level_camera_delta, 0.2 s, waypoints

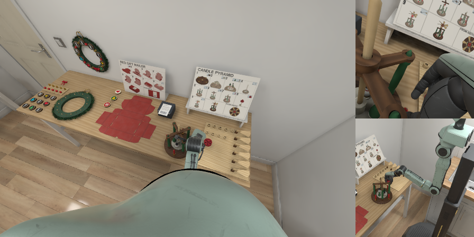R 96 821 425, -14 98 10, 55 -1 84, 14, tips 19 33 148, 20 80 150, 8 52 88, -13 48 78. Base. Camera 936, 0 80 60, 100 0 0

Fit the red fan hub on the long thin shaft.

R532506500497497496506t500496500i499503500m500501502r500500500
